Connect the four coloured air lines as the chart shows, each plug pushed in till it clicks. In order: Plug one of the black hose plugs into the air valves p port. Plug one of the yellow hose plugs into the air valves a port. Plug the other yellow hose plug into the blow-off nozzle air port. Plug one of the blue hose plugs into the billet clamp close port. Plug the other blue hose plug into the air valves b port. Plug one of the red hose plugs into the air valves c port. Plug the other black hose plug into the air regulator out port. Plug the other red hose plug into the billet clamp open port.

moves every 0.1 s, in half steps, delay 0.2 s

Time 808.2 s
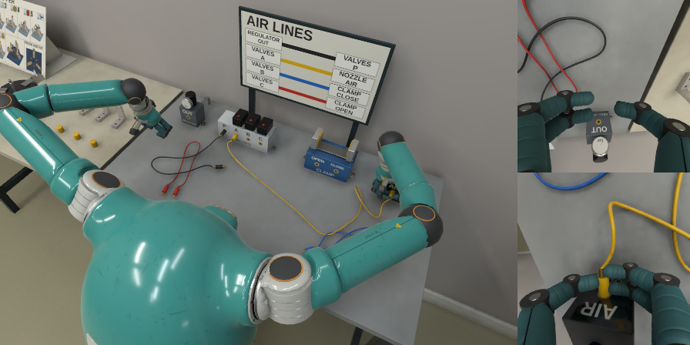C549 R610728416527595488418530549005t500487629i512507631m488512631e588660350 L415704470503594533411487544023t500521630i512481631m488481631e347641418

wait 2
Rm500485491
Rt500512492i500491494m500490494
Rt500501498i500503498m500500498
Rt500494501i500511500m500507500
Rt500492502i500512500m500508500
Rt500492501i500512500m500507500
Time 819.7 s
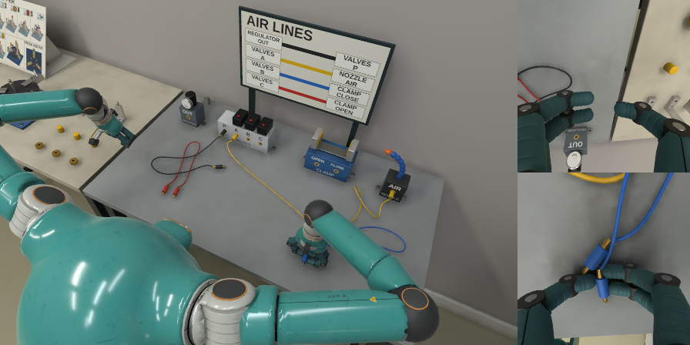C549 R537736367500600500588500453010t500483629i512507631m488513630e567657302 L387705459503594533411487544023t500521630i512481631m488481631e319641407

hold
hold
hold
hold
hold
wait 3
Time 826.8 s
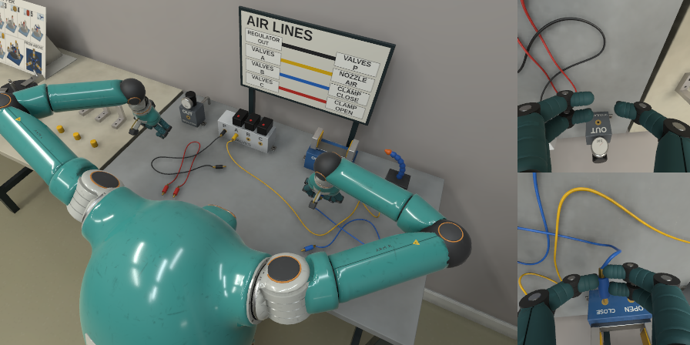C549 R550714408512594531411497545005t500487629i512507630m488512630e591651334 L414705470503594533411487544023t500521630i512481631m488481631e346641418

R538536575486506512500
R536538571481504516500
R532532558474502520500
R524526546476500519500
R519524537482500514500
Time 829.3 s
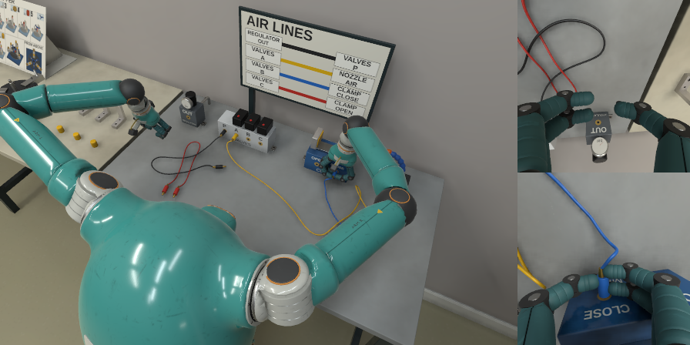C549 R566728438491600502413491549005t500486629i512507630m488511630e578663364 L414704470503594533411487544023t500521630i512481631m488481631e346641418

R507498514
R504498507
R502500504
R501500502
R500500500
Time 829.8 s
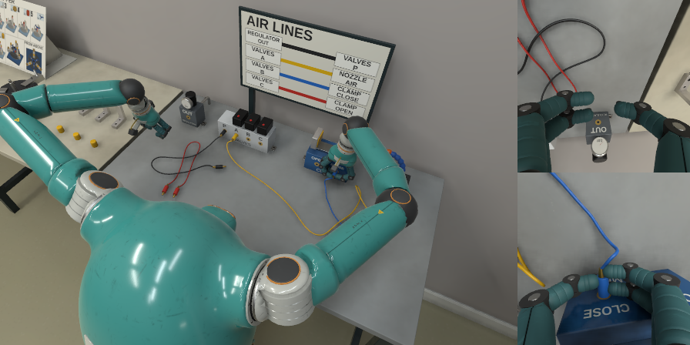C549 R566728438492600504412491547005t500486629i512507630m488511630e579662363 L414704470503594533411487544023t500521630i512481631m488481631e346641418

R499500498
hold
hold
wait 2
Rm500486492 L514500488
Rt500512492i500491494m500491495 L530500476
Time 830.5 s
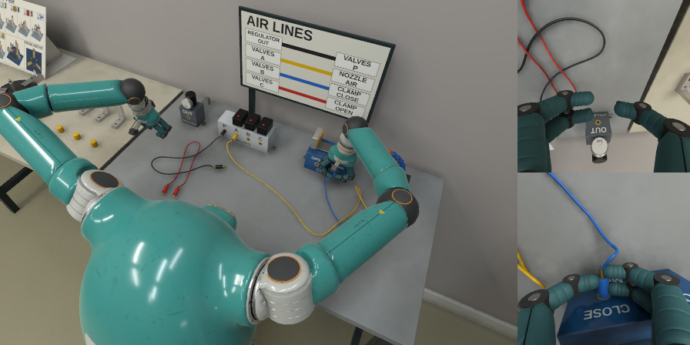C549 R566728438491600503413491548005t500486629i512507630m488511630e579662362 L414705470503594533411487544023t500521630i512481631m488481631e346641418

Rt500502498i500503498m500500498 L550502461
Rt500494501i500511500m500507500 L562502450499498498500
Rt500493501i500512500m500508500 L575502440499486494500
R500496500t500492502i500512501m500508501 L581504434496474488500
R502482499t500496500i500506501m500506501 L585506432494468483500
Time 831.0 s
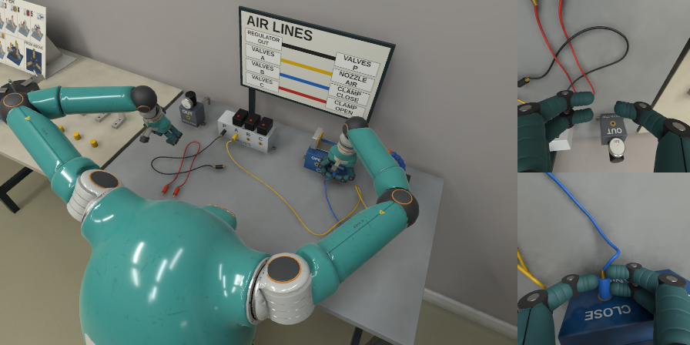C549 R566728438491600503413491549012t500484629i512512630m488514630e579662362 L426705461503594533410488542023t500521630i512481631m488481631e350645424

R501464493500500500500t500499500i500502501m500504501 L583506433492464479500
R504456478504500496500t500501499i500499500 L582506432491460478500
R509458464511500490500m500499500 L580508432488460477500e581532549
R515466450522502482500 L579508435485460479500e583528543
R519474441532502475500m500498500 L577508436482458478500
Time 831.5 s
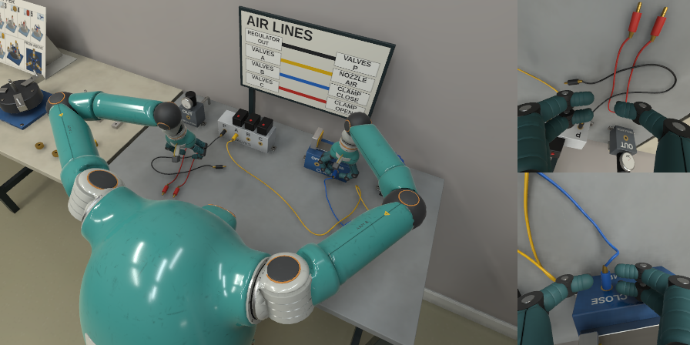C549 R566721435494600505413492549024t500479629i512520631m488522631e581659359 L448706442509595529401506512023t500521630i512481631m488481631e368656440

R525478429532500470500 L577508436483456475500
R527480421526500471500m500499500 L576508437483456475500
R533480411512500480500 L576508437484456477500
R541478405501500488500 L577510439482456478500
R546480400492500493500e503462404 L575510440481454480500
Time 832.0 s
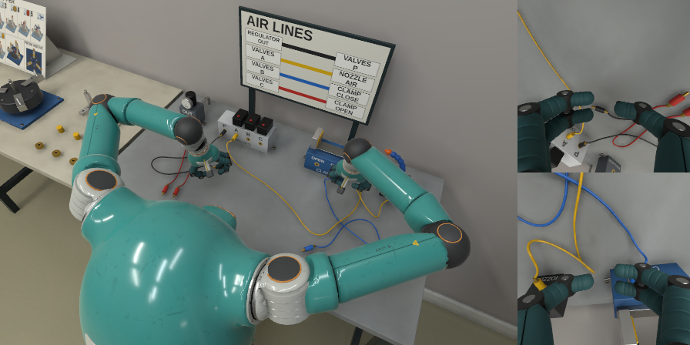C549 R573714417517594530412501548023t500480629i512520631m488520631e592652334 L468709425520596520408525471023t500521630i512481631m488481631e391665449

R546482400488500495500 L575510440480454483500
R542482407488500495500 L574510438481454485500
R540484415490500494500 L573510441479452486500
R534486429 L573512441478452487500
R527488443497500499500 L573512441478452487500e580510477
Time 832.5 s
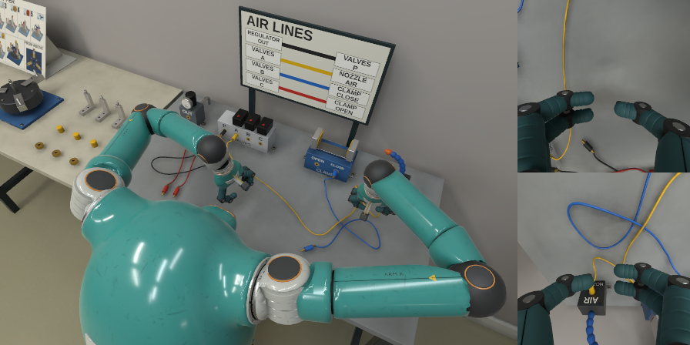C549 R585708391524594524413510548023t500480629i512520631m488520631e592643308 L489711408527595514433529432023t500521630i512481631m488481631e417674450

R519490459497500499500 L571512441478452487500e574496478
R514494470 L572512443476452488500e569510472
R507498483 L570516444474452489500e567532464
L570514444476452488500e564536458
L570518444475452490500e562536455
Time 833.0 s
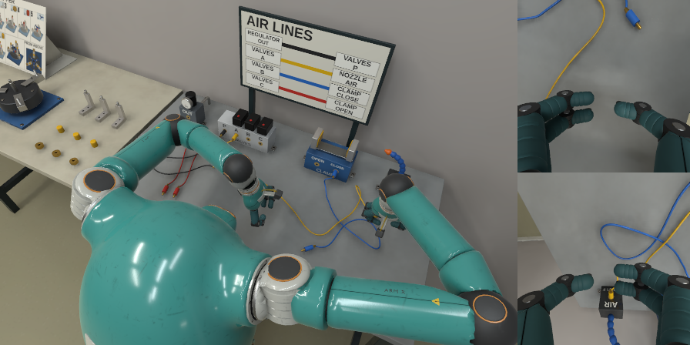C549 R591706379525594521413512548023t500480629i512519631m488520631e588639294 L508715392533594507474516405023t500521630i512481631m488481631e439678443

R499500503 L569518447476452492500
L565518451478454493500
L558518455481458494500
L549520464484464495500e534538452
L539520471487472497500
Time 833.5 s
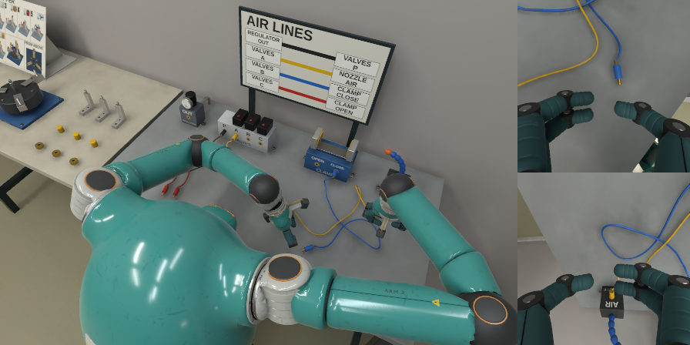C549 R591706379525594521413512548023t500480629i512519631m488520631e587639293 L527719378537593503518496402023t500521630i512481631m488481631e456687430

L530520480492484497500
L521518489
L511512495
hold
L500500500
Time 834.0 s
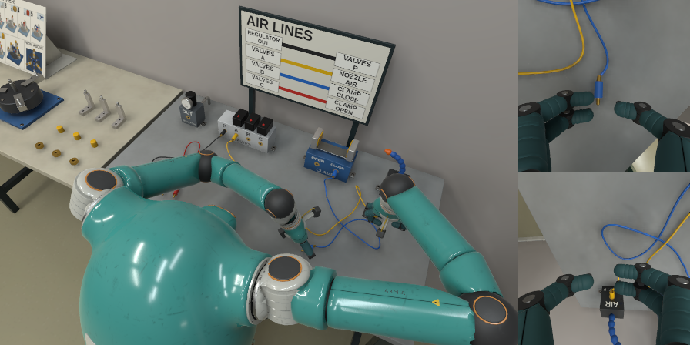C549 R591706379525594521413512548023t500480629i512519631m488520631e588639293 L536724372538592502534488407023t500521630i512481631m488481631e462693421

hold
L501502502502500504500
L510510506501502520500
L521518510498502535500
L524522512496500540500
L522524512498500539500
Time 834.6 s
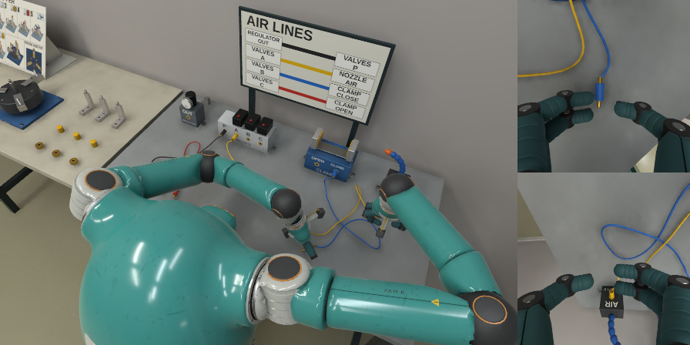C549 R591706379525594521413512548023t500480629i512519631m488520631e588639293 L537726373530595502534491407023t500521630i512481631m488481631e464692419

L515524508500502531500
L510524506498502523500e527474473
L507522505499500512500e515478490
L504518503e504488500
L500516500500500500500
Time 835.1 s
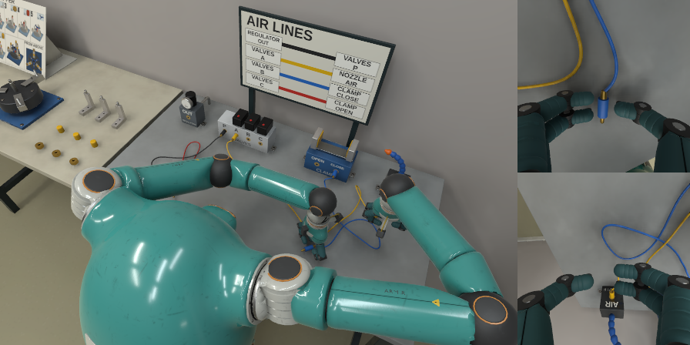C549 R591706379525594521413512548023t500480629i512519631m488520631e588639293 L541733375500600500535500406023t500521630i512481631m488481631e474685410

L501510502t500496500i500504500m500505500
L500508500t500495500i500505500
Lm500505500
Lt500497500i500505500m500505500
Lt500498500i500505500m500505500
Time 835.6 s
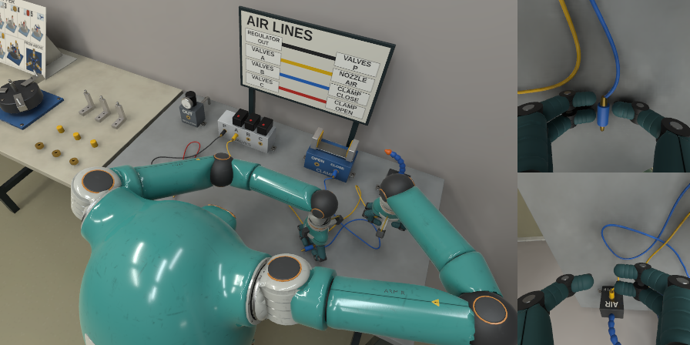C549 R591706379525594521413512548023t500480629i512519631m488520631e587638293 L541735375500600500535500406016t500517629i512484630m488484630e475684409

Lt500497500
Lt500502501i500504501m500499501
Li500504501
Lt500499500i500501500m500501500
Lt500497498i500500499m500503499
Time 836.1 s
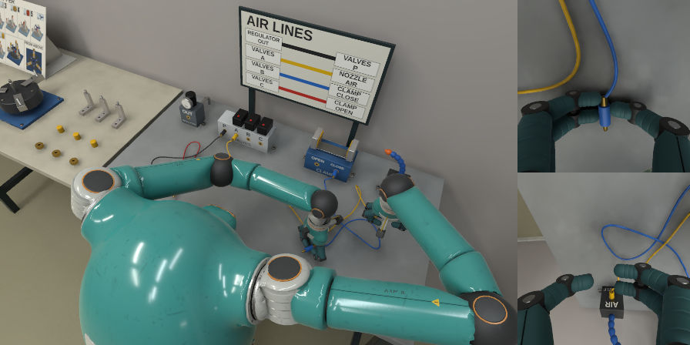C549 R591706379525594521413512547023t500480629i512519631m488520631e588639293 L541735375500600500535500406009t500516629i512490630m488488630e475684409

Lt500494497i500501498m500504498
Lt500495498
Li500503499m500504499
hold
hold
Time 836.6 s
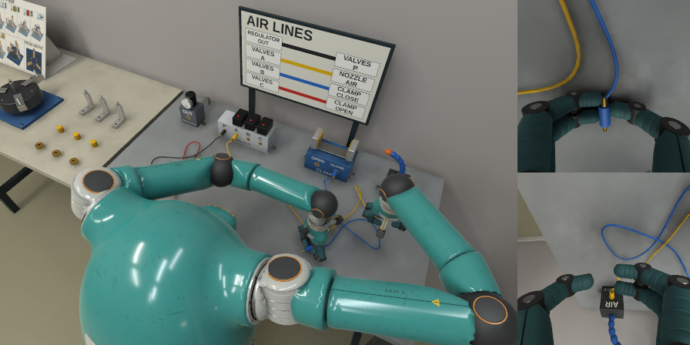C549 R591706379525594521413512548023t500480629i512519631m488520631e588639293 L541735375500600500535500406008t500515628i512490629m488489629e475684409

L500494500t500491496i500506497m500507497
L500484500t500486492i500511494m500512494
L500472500t500483489i500513492m500514492
L497464504m500515492
L489462514501506497500i500513493
L479466529502512495500t500484490
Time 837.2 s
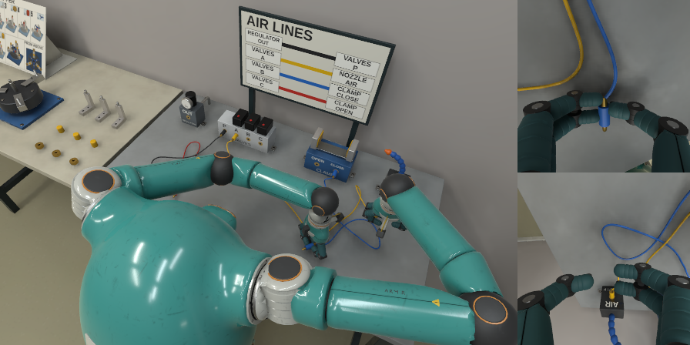C549 R591706379525594521413512548023t500480629i512519631m488520631e587639293 L541731375500600500535500406005t500513628i512491629m488489630e475683410

L469474545504526487500
L463480555505542479500
L457486557511550477500
L457488560515550477500e427496573
L457492560518550482500
